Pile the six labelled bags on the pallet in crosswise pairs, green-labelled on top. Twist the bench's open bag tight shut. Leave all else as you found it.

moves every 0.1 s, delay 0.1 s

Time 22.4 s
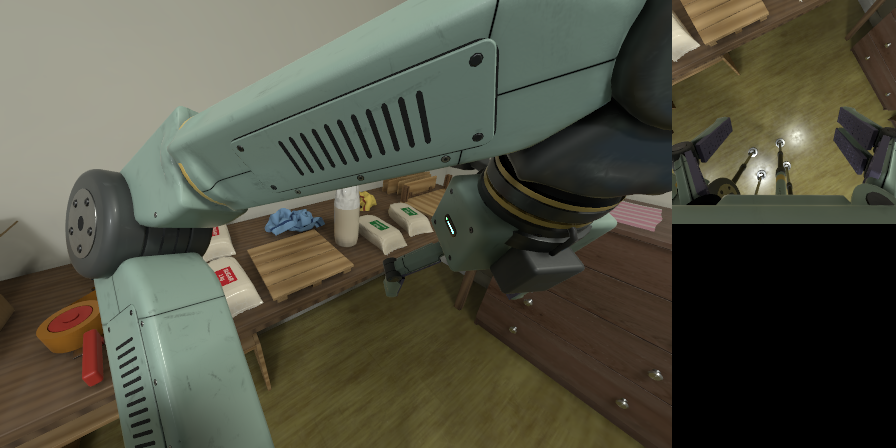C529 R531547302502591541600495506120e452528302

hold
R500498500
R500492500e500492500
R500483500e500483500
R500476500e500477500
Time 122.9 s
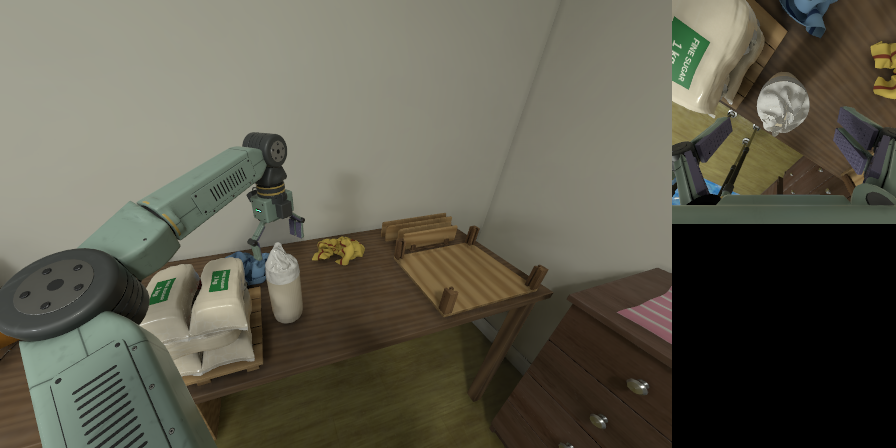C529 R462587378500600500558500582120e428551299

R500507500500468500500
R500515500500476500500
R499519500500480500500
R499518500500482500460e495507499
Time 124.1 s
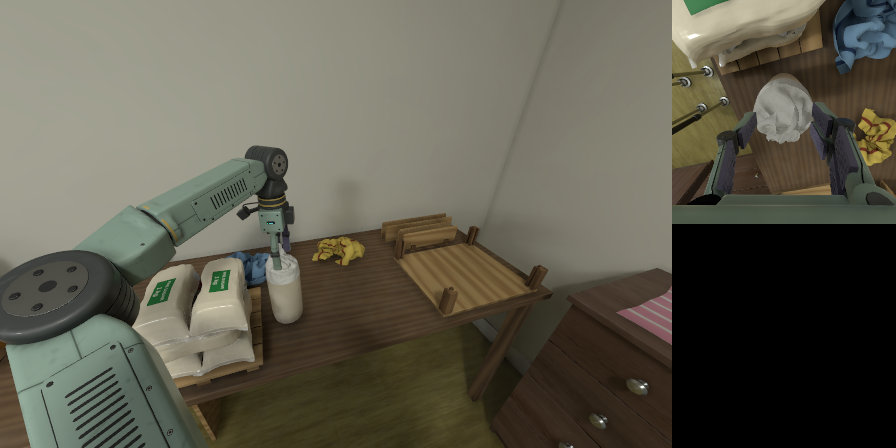C529 R462593378500600500495500600064e427551297

R500497500500500500490
R500497500500500500490
R500498500500500500490
R500498500500500500490
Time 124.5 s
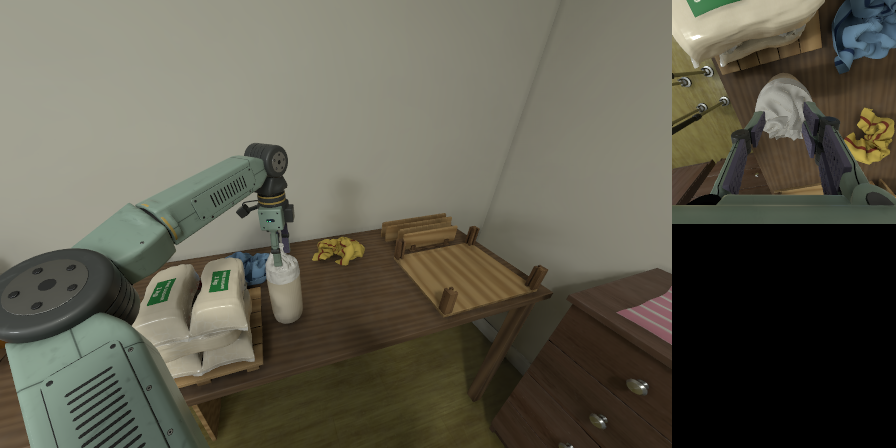C529 R462592378500600500495500600046e428550297

R500497500500500500490
R500497500500500500490
R500497500500500500490
R500497500500500500490
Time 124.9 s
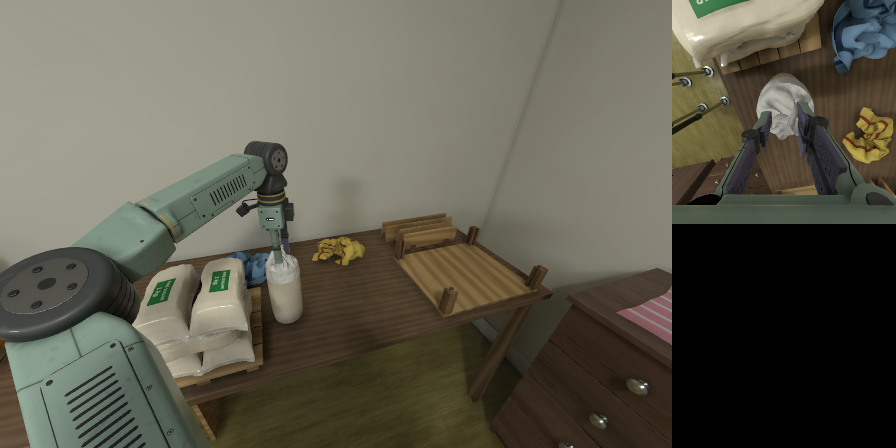C529 R462591378500600500495500600028e428549297

R500497500500500500490
R500497500500500500490
R500498500500500500491
R500499500500504500493
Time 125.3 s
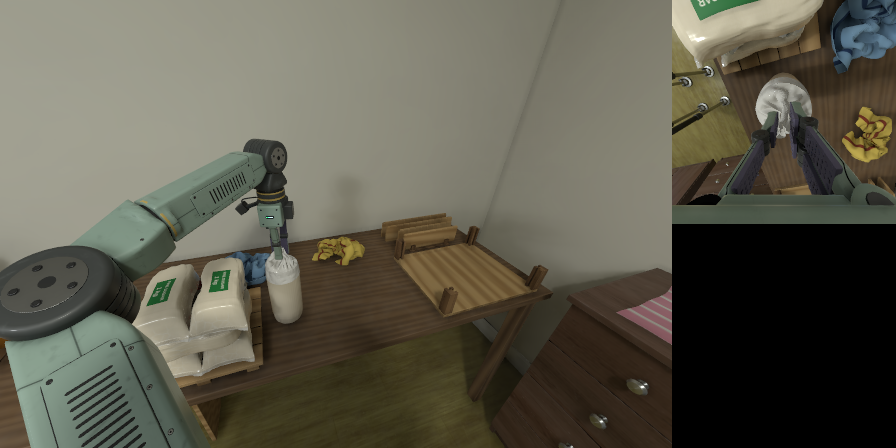C529 R462590378500600500495500600013e428549297

R500500500500523500495
R500501500500543500500
R500501499500552500500
R500501499500555500500
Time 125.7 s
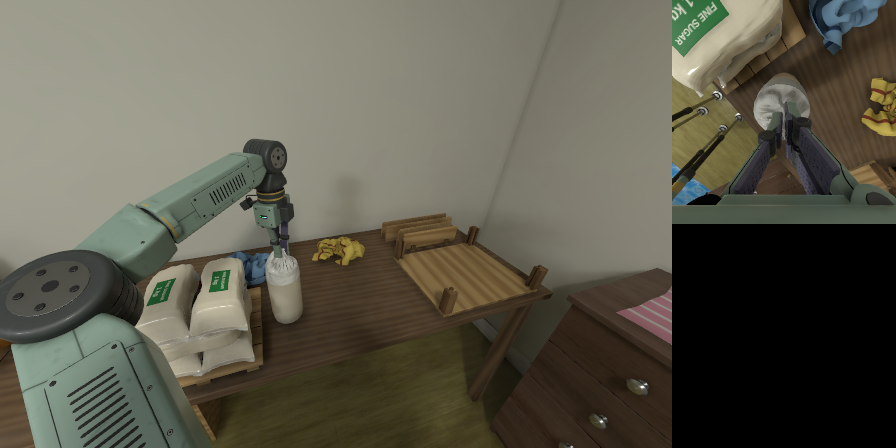C529 R462590378500600500538500593003e428551298

R501501500500555500500
R500501500500556500500
R500500500500555500500e500504502
R500500500500555500500e501499500
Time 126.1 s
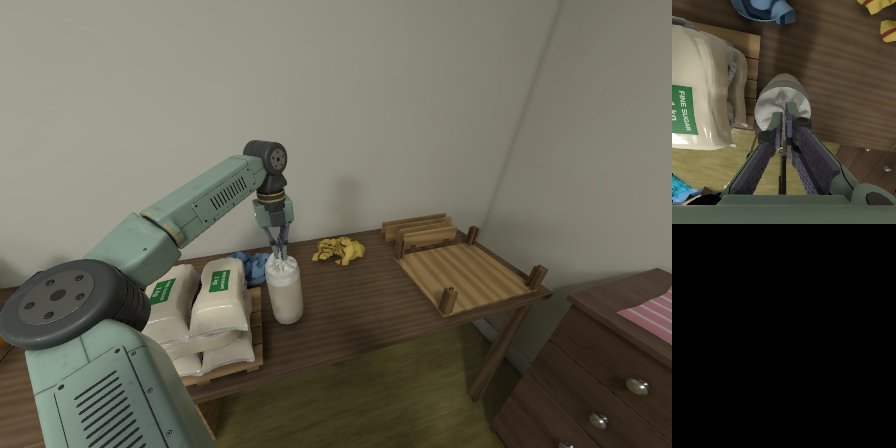C529 R462591378501600500594500535003e427555299

R500500500500555501500
R500501500500552500540
R500501500500532500540
R500500500500512500540
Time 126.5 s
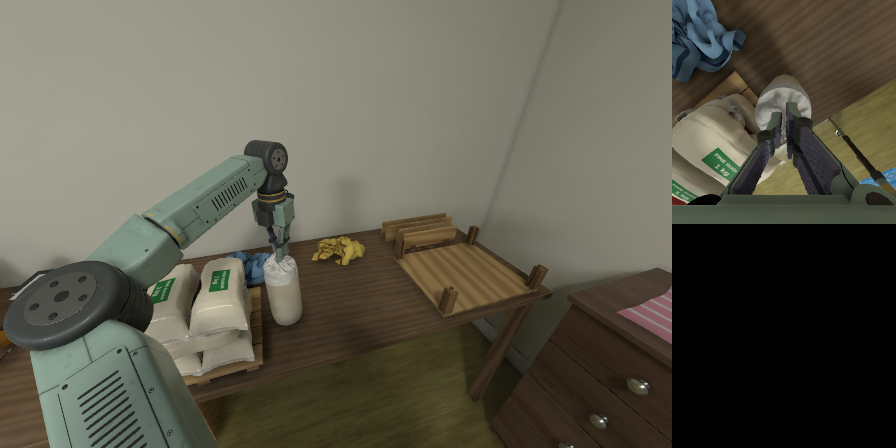C529 R462591378500600500592500461007e427556300

R500500500500502500540
R500500500500500500540
R499500500500500500540
R499500500500500500538
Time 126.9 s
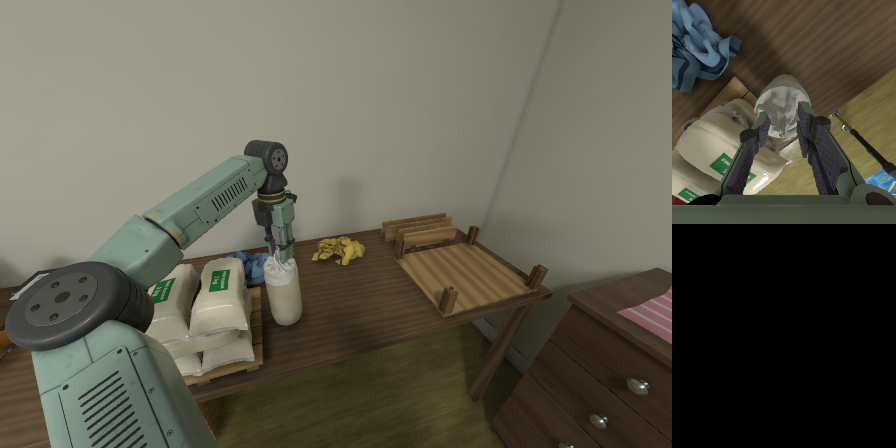C529 R462590378500600500590500457039e427556300

hold
hold
hold
hold
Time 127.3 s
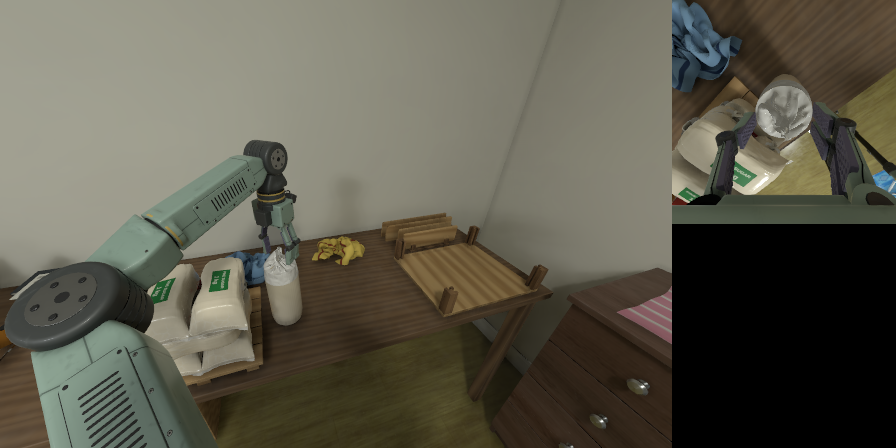C529 R462590378500600500590500457072e427556300

hold
hold
hold
hold
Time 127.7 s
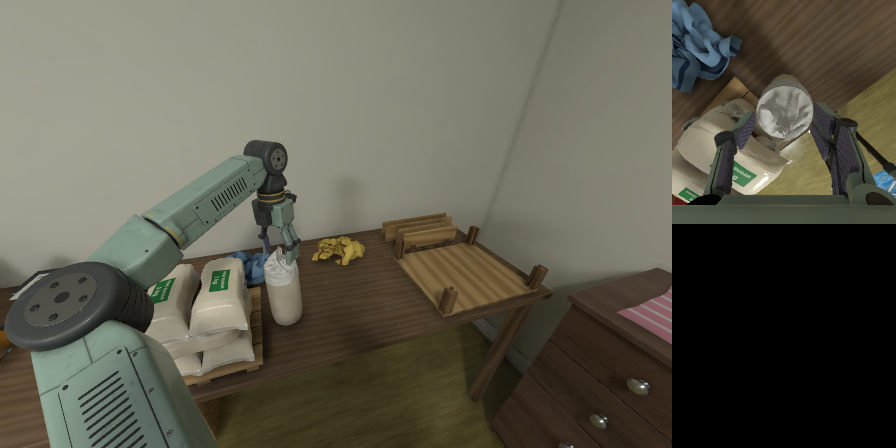C529 R462590378500600500590500457072e427556300

hold
hold
hold
hold
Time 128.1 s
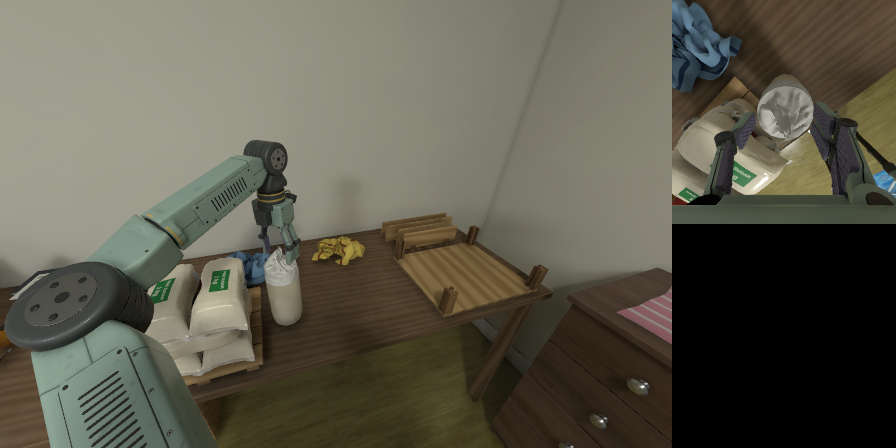C529 R462590378500600500590500457072e427556300

hold
hold
hold
R500500500500481500500
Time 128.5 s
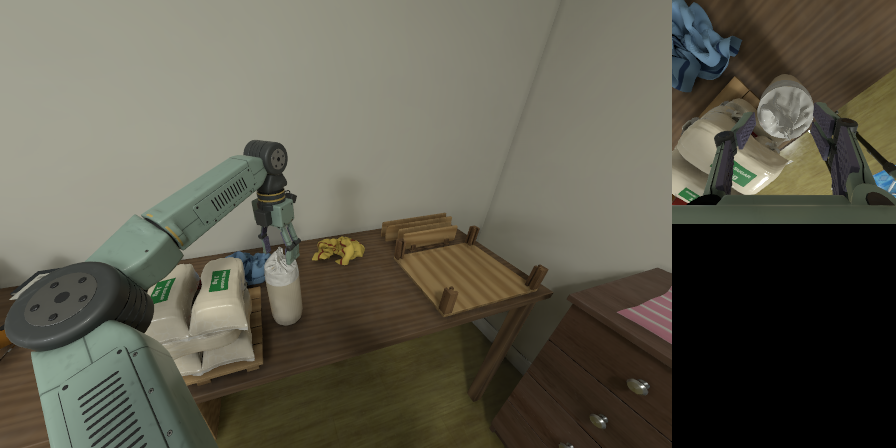C529 R462590378500600500590500457072e427556300

R500500500500462500500
R500500500500455500500
R500500500500455500500
R501500500500455500500
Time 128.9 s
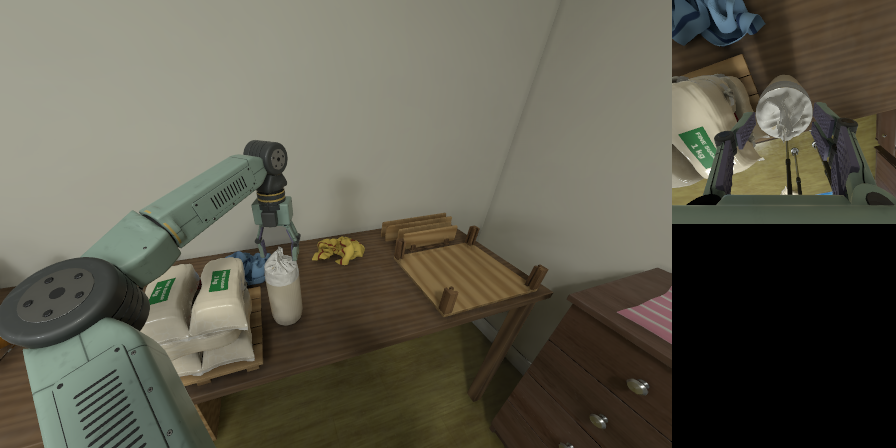C529 R462590378500600500600500500072e427554299

R500500500500455500500
R500500500500456500500
R500500500500455500500
R500500500500455500500
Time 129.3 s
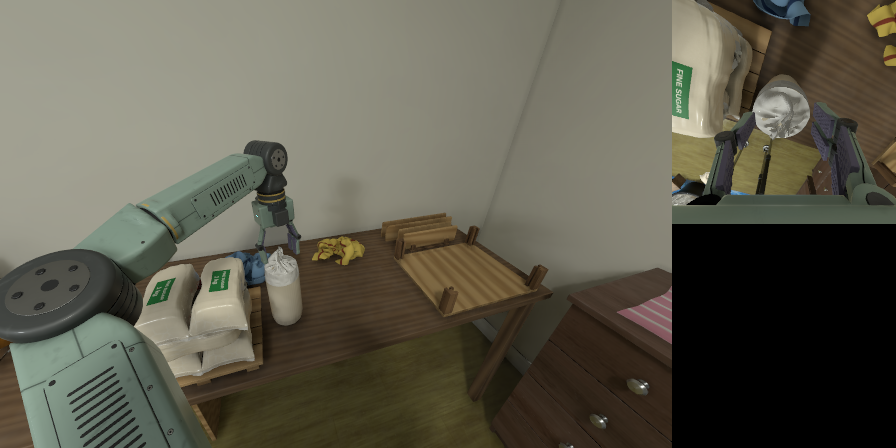C529 R462591378500600500572500569072e428550297

R500501499500458500500
R500505497500466500500
R500509495500476500460
R500506497500488500460
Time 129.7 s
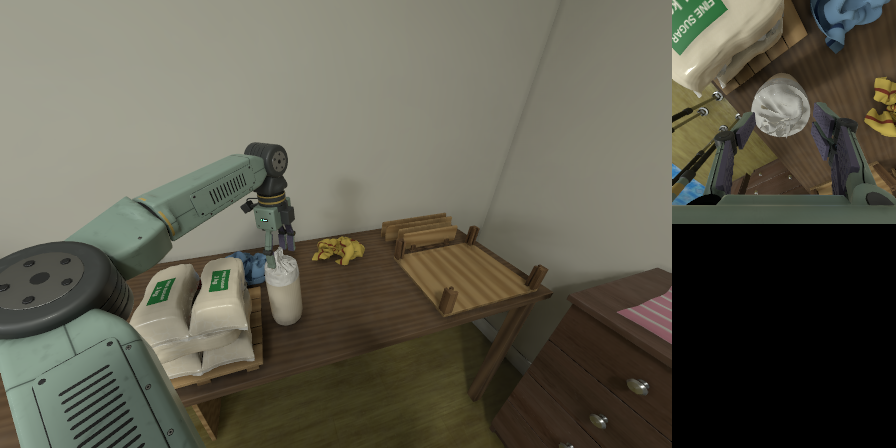C529 R462592377500600500524500597072e428547296

R501500499500497500460
R500497500500500500460
R500496500500500500460
R500496500500500500490
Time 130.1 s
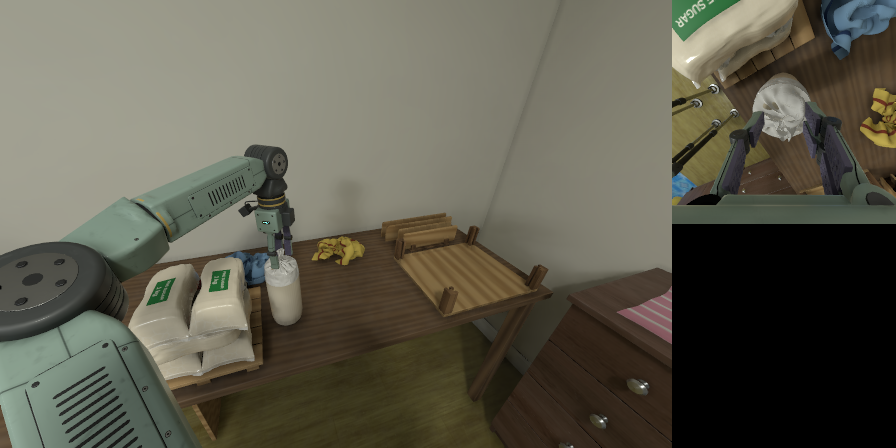C529 R462592377500600500518500598046e428546295

R500496500500500500490
R500496500500500500490
R500497500500500500490
R501497500500500500490
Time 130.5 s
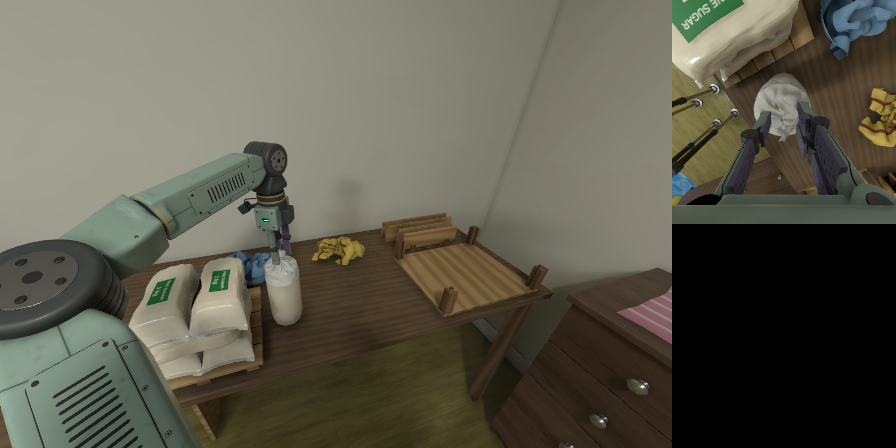C529 R462591377500600500518500598029e428545294

R501496500500500500490
R500497500500500500490
R500499500500504500490
R500500500500523500492
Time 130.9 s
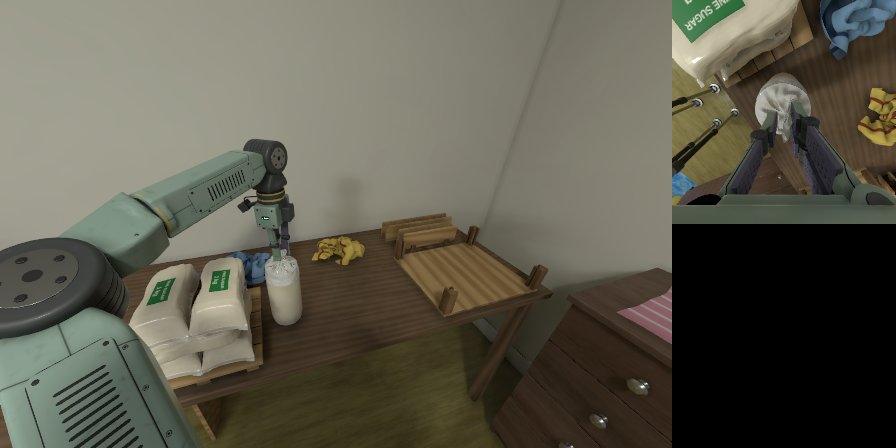C529 R462590377500600500518500598016e429545295

R500501500500543500493e495514505
R500501500500552500500
R500500500500555500500
R500500499500556500500
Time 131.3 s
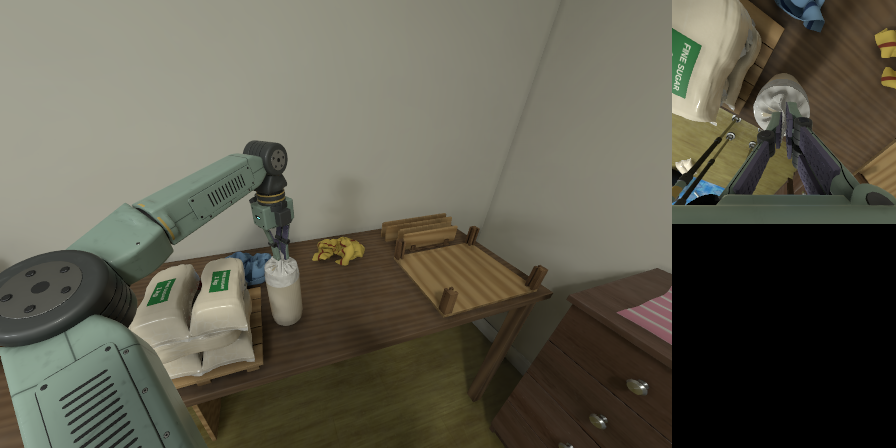C529 R462590377500600500573500569004e427550296

R500500499500555500495
R500501500500554500500
R500500500500555500500
R500500500500554500500e500503502
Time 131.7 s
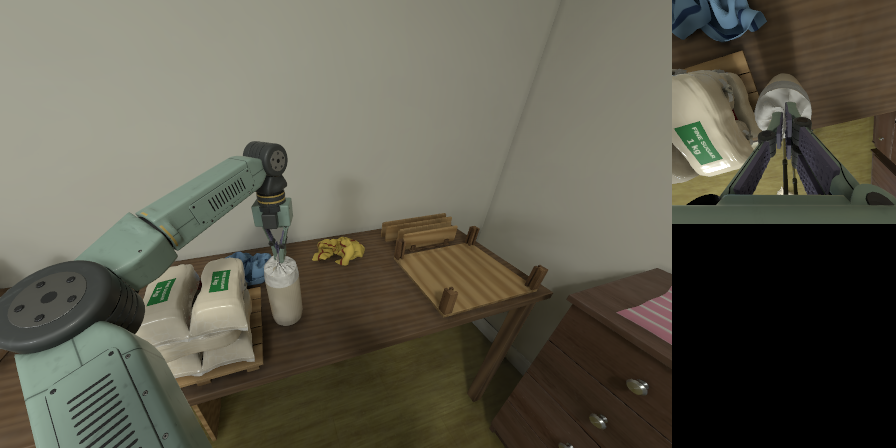C529 R462591377500600500600500494002e426555298

R499500500500556500500e501497500
R499500500500555500500
R500500500500554500500
R501500500500555500500e501498500
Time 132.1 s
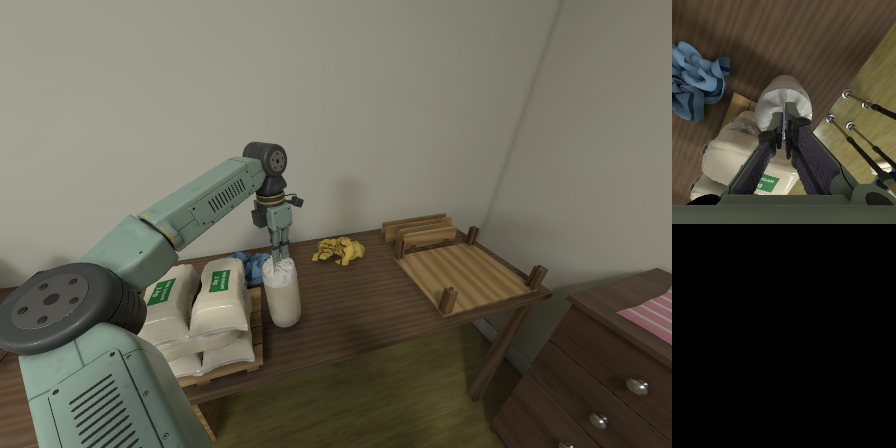C529 R462591377500600500564500423002e426556298

R501500500500555500500
R500499500500555500500
R500500500500556500500e500499499
R500501500500556500500e501492497
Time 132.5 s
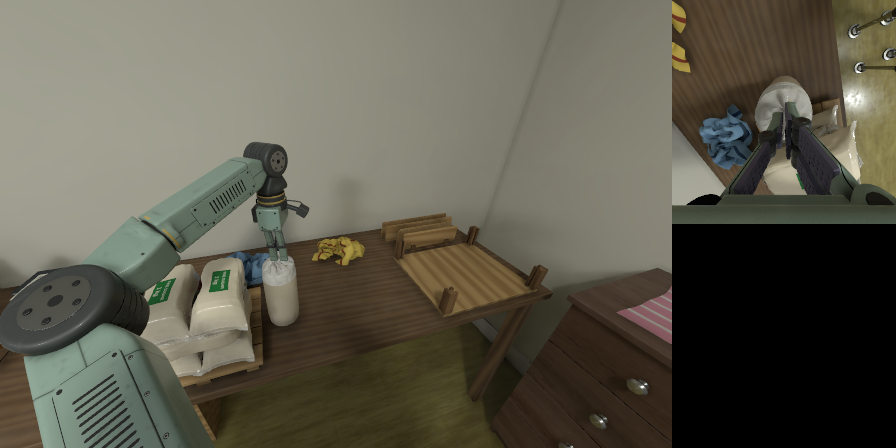C529 R462591377500600500498500400002e426557299

R500500499500556500500
R500500500500554500500
R500501500500551500540e500499499
R501500500500533500540
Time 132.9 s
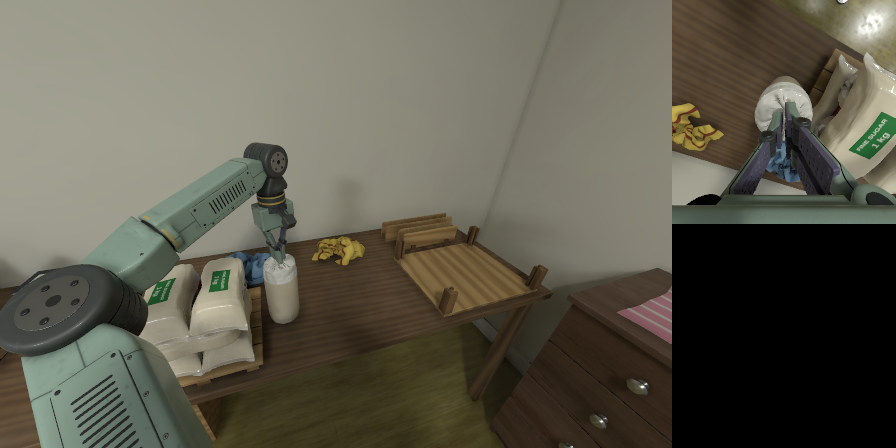C529 R462592377500600500419500442002e426556298

R500499500500511500540
R500500500500501500540
R500501500500500500535
R500500500
